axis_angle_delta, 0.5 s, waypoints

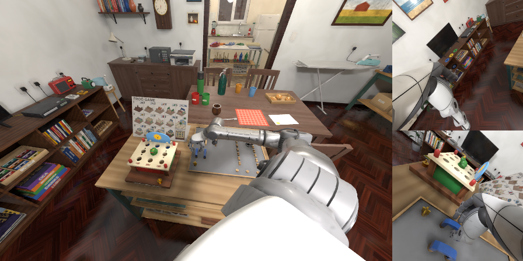R 516 -424 56, 0 -1 -100, 76 65 0, 28, tips 15 29 135, 25 73 135, 7 72 136, -11 43 72. L 353 418 492, -1 0 -100, -97 -26 1, 104, tips 9 10 133, 25 -112 135, 6 -113 135, -11 -113 131. Base. Head -42 42. Camera 115 -56 719, 55 -50 -67, -67 -74 0

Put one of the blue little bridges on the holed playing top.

right gripper: 1.5; thumb: 0.1 0.6 0.0; index: 0.0 -0.7 0.1; middle: 0.0 -0.7 0.0; ring: 0.1 0.0 0.0
left position: 0.0 0.1 -0.1; rotation: -0.08 -0.17 -0.98 0.3
base: 0.0 0.0 0.0
